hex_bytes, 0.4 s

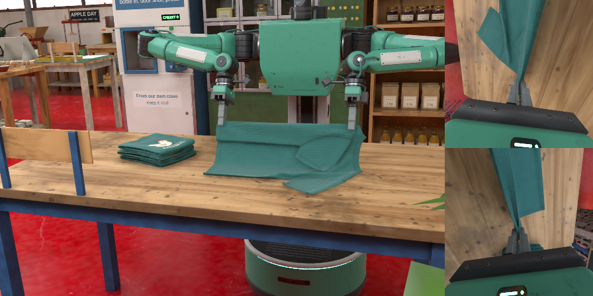R -21 395 1634, -13 92 -38, -30 -40 -87, 4. L 396 395 1494, -13 92 -37, 30 40 87, 4. Base. Camera 532, -1 29 96, 100 5 0

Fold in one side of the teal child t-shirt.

7FE5EF8C37CE8067FEFDF804A0A8CB8357FA805FCD800800800
